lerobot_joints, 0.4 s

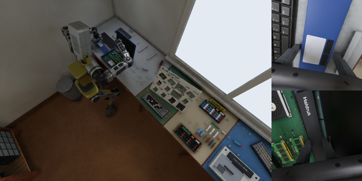R joints 84 2 -90 78 77 -87 -14, 463 61 40, 13 0 -99, 99 0 13, 31. L joints 108 84 -119 115 87 -79 -59, 352 391 25, 0 0 -100, -100 0 0, 89. Torso joints 293. Base. Camera -80 -847 1268, 26 32 -91, 75 -66 -2
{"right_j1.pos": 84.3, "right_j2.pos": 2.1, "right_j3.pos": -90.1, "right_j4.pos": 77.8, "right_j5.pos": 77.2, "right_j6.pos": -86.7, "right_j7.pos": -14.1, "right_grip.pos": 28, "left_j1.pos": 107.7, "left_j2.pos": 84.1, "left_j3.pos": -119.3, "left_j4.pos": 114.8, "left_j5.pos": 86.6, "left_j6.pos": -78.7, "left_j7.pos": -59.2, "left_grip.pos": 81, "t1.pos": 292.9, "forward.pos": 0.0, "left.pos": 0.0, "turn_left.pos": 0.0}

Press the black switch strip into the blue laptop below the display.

{"right_j1.pos": 84.2, "right_j2.pos": 2.0, "right_j3.pos": -90.2, "right_j4.pos": 77.6, "right_j5.pos": 77.2, "right_j6.pos": -86.5, "right_j7.pos": -14.7, "right_grip.pos": 41, "left_j1.pos": 107.7, "left_j2.pos": 84.0, "left_j3.pos": -119.3, "left_j4.pos": 114.6, "left_j5.pos": 86.7, "left_j6.pos": -78.8, "left_j7.pos": -59.3, "left_grip.pos": 44, "t1.pos": 292.6, "forward.pos": -0.1, "left.pos": 0.0, "turn_left.pos": 0.0}
